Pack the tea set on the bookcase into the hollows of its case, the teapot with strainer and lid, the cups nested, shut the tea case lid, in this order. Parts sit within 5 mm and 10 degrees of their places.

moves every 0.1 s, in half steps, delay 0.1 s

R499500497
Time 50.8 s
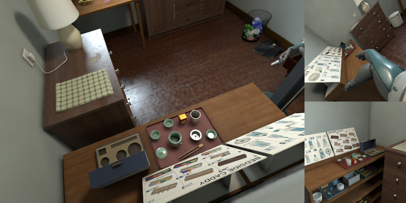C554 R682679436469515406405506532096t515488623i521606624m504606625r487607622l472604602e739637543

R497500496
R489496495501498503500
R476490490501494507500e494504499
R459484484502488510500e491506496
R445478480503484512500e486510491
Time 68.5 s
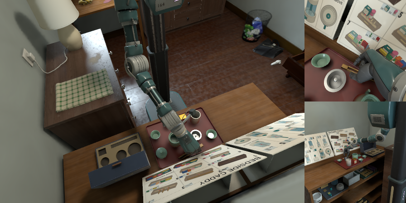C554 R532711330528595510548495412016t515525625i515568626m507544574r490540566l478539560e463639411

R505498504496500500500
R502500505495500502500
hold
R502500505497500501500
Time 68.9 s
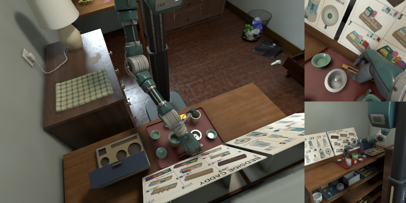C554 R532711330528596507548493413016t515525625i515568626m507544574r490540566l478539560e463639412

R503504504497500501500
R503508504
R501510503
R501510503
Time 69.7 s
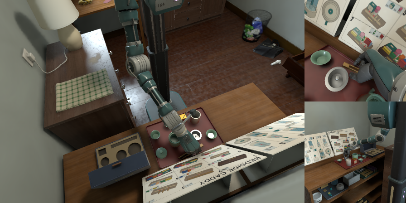C554 R533715331527596506548492413016t515525625i515568626m507544574r490540566l478539560e465639412

R501508503
R503508504
R501506503
R501504503
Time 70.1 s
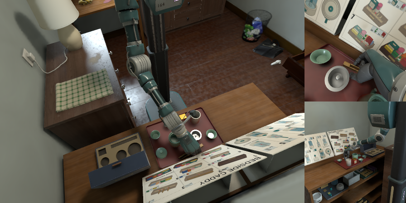C554 R533716330527596506548492413016t515525625i515568626m507544574r490540566l478539560e466639412

R501498503
Rt500501499
hold
hold
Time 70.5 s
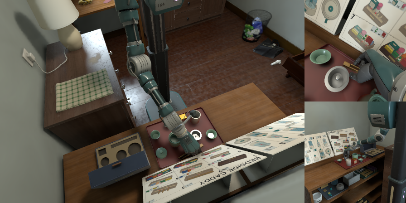C554 R533716330527596506548492413015t515526624i515568626m507544574r490540566l478539560e466638411

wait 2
Rt500503501i500494500
R501496503
Rt500504500i500493499
Rt500506500i501493500
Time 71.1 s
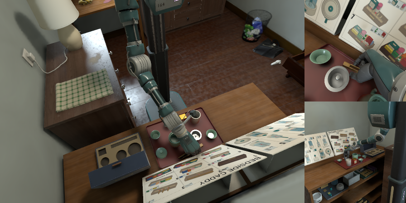C554 R533716330527596506548492413010t515528625i515563626m507544574r490540566l478539560e466638412

Rt500506500
Ri501495500
Rt500503498i500496498
Rt500507497i501492497m500500497r500500497l501500497
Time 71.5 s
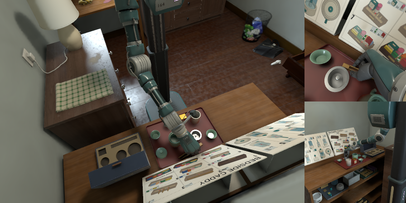C554 R533716330527596506548492413005t515532625i516559626m507544574r490540566l478539560e466638412

hold
Rt500509498i501492498m500500497r500500497
Rt501509498m500500497r500500497l501500497
Rm500500497
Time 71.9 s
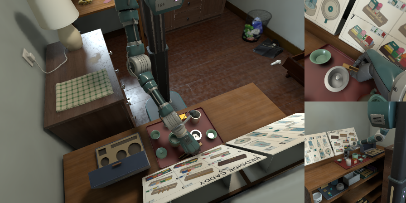C554 R533716330527596506548492413004t515532624i516559626m507544571r490540563l479539557e466638412

R500494504t501508498m500500497r500500497
R500472504m500500497r500500497l500501498
R498446504
R496416505500502500500m500500497r500501498
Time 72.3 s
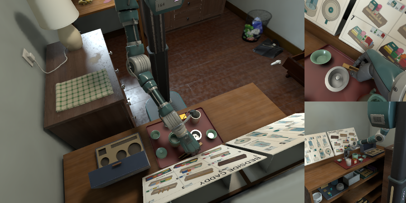C554 R533713331527596506548492413004t515532624i516559626m507544567r490540559l479540554e463640413

R483404507500504500500l500501499
R452412517502504501500
R420436528502504501500r499501499
R398462535502506501500
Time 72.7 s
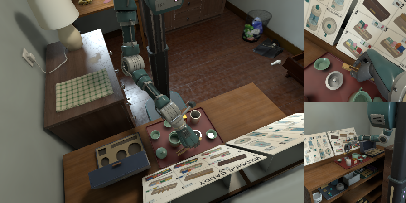C554 R526696333527596506546493412004t515532624i516559626m507544565r490541558l479541552e450642419

R390482538502506501500
R389494537504506502500
R388498534504506502500
R387498532504506502500
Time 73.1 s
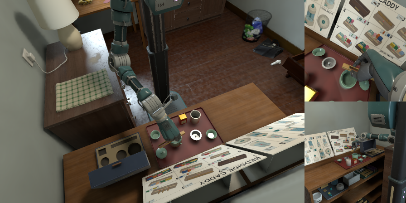C554 R503692339527596506542494409004t515532624i516559626m507544565r490542557l478541552e431642428

R387498527504506502500
R385498522502506501500
R385498517502506501500
R384498510504508502500
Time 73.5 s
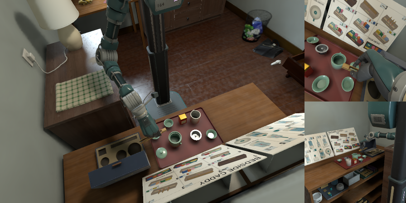C554 R480692344526596506538496408004t515532624i516559626m507544565r490542557l478541552e415635436

R385500504504508502500
R384508501504508502500
R386520500504506502500
R405544498504506502500
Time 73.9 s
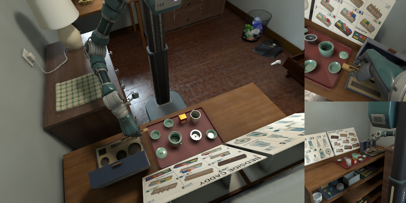C554 R458693345526596507533498406004t515532624i516559626m507544565r490542557l478541552e406629438

R429564499502506501500
R463568502
R486556502
R501532503
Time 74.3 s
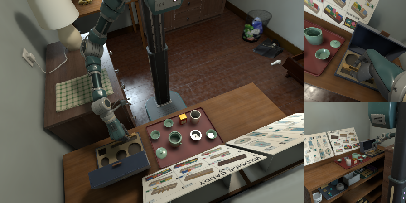C554 R443705344526596508530500404004t515532624i516559626m507544565r490542557l478541552e406629438

R501510503
hold
hold
hold
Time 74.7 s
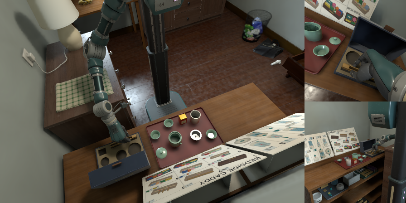C554 R442708344526596508530500404004t515532624i516559626m507544565r490542557l478541552e407630437

hold
R503500504497502501500
R503502504
R502504505496500500500
R501504503495500497500
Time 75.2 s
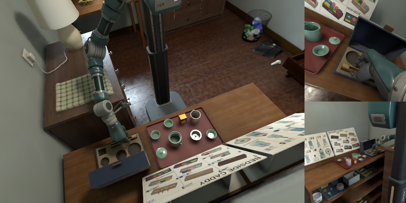C554 R443709344525596506529499404004t515532624i516559626m507544565r490542557l478541552e407630438

R501508503t502508498i501491497r500501500
R501508503
R501508503497500501500
R501508503
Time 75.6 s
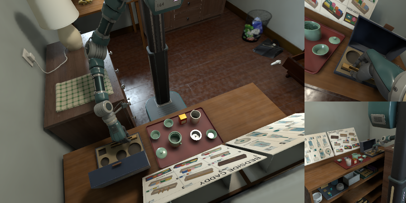C554 R442711344527596504529496404004t516532624i516558626m507544565r490542558l479541552e408631439

hold
hold
R503490504
R503482504
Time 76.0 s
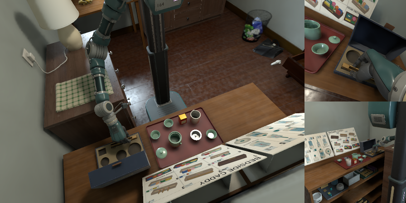C554 R442711344526596503529495404004t516532624i516558626m507544565r490542558l479541552e408631439

R503482504
hold
hold
R502498501
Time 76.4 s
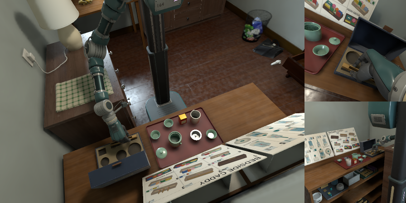C554 R443709344526596503529495404004t516532624i516558626m507544565r490542558l479541552e407631440

R502498501500498500500
R501500503
R499500502500496500500
R499502502499496502500
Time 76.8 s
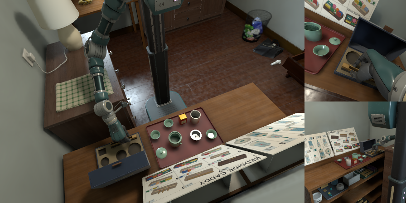C554 R443709344526596504530496405004t516532624i516558626m507544565r490542558l479541552e407631439

R499502502499496502500
R501504503500496500500
R502504501
R502506501500498500500
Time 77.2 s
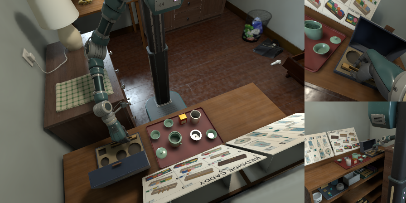C554 R442710344526597504532496405004t516532624i516558626m507544565r490542558l479541552e407631438

R501508503
hold
Rt499508498
hold
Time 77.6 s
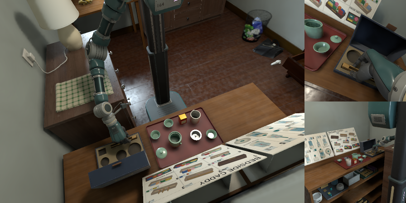C554 R442712344526596505533496406004t516532625i516558626m507544565r490542558l479541552e408631438

hold
R501500503t501504499i501496499
Rt501500500i500501500
Rt501499500
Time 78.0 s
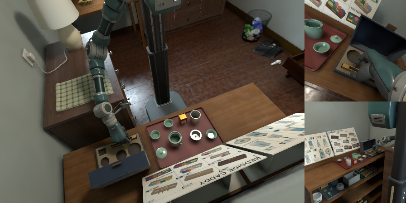C554 R442712344526597505533496406005t515531625i516558626m507544565r490542558l479541552e408631438

R503498504t500498500i499501500
R503496504t500497500i500501500
R503492504t500497500i500503500
R501478503500502500500t500497500m500500501
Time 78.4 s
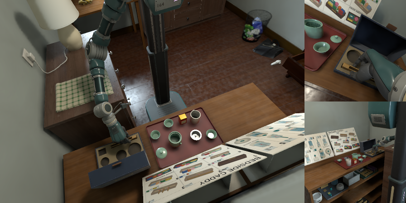C554 R442711344526597505533496406008t515529625i516560626m507544565r490542558l479541552e408631438

R504462502499504497500t500501500i499504500m500500502r500500503l500500502
R520458501499506493500m500497504r500500504l500499503
R533466501501508489500m500497505r500500504l500499503
R528482502502506492500r500497504
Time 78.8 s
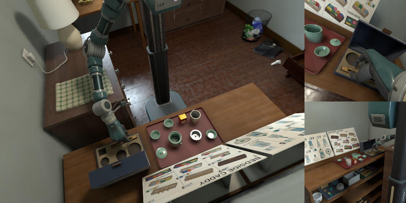C554 R444705344529596504530495405010t516529625i515564626m507542568r490542561l478540555e406630440

R514492503r500498504l500500502
Rm499501502
Rr500500502l500500502
Rm499502503
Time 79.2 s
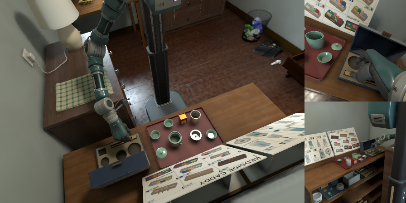C554 R447704344532595504528495404009t516529625i515565626m506542571r490540565l478540557e406630440

Rt499496501i500506501m500501507
Rt499483502i500519502m499504522l501500501
Rt499469501i505531501m498524543
Rt500465498i505530498m498556545
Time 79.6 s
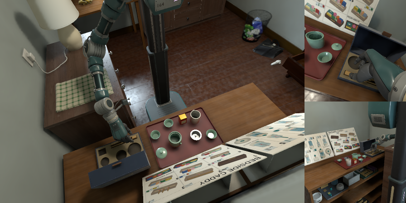C554 R447704344532595504528495404038t515513627i516585628m505547597r490540566l479540559e406630440

Rt501475496i505521496m500553528l500499501
Ri505510497m502539508
Rm502517500
hold
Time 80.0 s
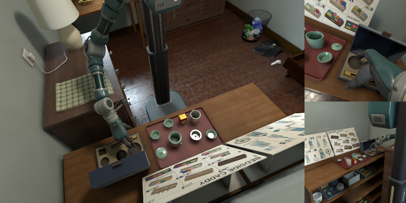C554 R447704344532595504528495404096t515489623i523602625m506604626r490540566l478539559e406630440

Rt500504501i501501500m501500499
R508484502500504496500t500510502i501498500m500493500
R520464501502508492500m500490500
R549458499503514486500t499505500i500497500m500495500
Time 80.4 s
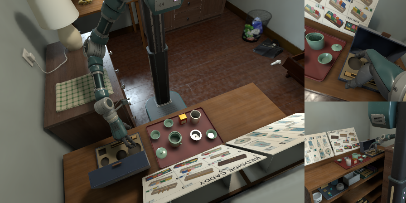C554 R449701344534594503525494403088t516496625i524600626m506599626r490540566l478539559e405629441

R580468499503520479500i500496500m500497500
R607482499504524473500t500504501i500498501m500498500
R614490498503526470500t500501500i500501500m500499500
R617498497503526470500t500503501i500500499m500499500
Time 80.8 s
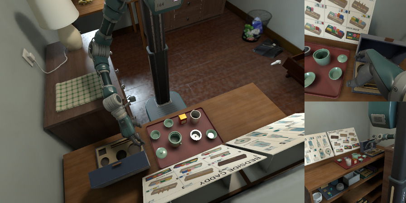C554 R468696343550587500509494401082t515500625i524598626m506596625r490540566l478539559e414637443

R614502498503526470500t500512500i500494500m500495500r500501498l501500498
R612504499503526470500t501521500i499490501m500490500r500500497
R607508499503526470500t500495499i500501500m500501500r500500499l501500500
R585516499502520477500i500504499r500500502l500500502
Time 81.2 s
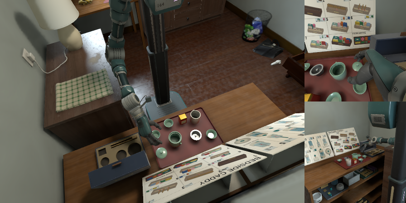C554 R492696342566575491490497401063t516513625i523591627m506590626r490540564l479539558e434647447

R557522501502514483500r500500502
R528518502501510489500l500500501
R510508503
hold
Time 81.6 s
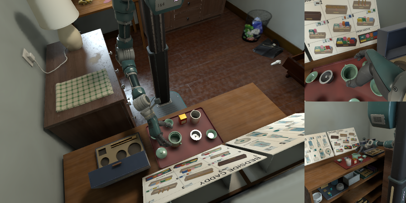C554 R500699342572568487482500402083t515498624i524596625m506596626r490540566l479539560e443650449

hold
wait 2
R513512502
R521526502502498501500
R526536502
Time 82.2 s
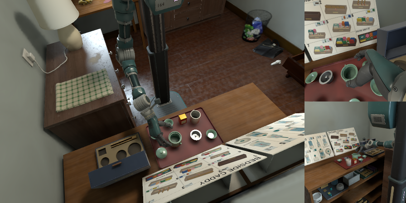C554 R501701342572569487482500402083t515498624i524596625m506596625r490540566l479539560e444650448

R522534500499498502500
R517532502
R512528503
R505516503500500500500
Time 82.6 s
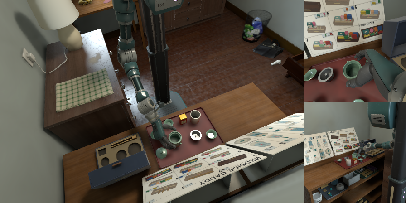C554 R505708341571569488484500401083t515498624i524596625m506596625r490540566l479539560e445650444

hold
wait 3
Rt500503500i500497500m500498500
Rt500505500i500495500m500495500
Rt500505500i500495500
